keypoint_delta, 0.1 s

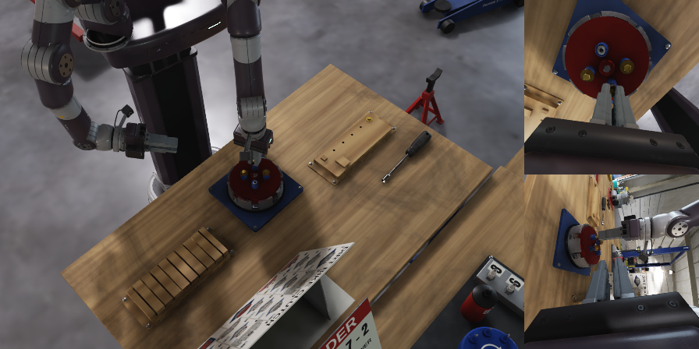R -264 1134 883, 98 19 -1, 19 -98 -2, 12. L -48 1206 888, 0 100 1, -92 -1 39, 9. Base. Camera 2173, -2 82 57, 100 2 0

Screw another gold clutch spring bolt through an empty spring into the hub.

R500500500 L501503500507500496491500503 B500500500
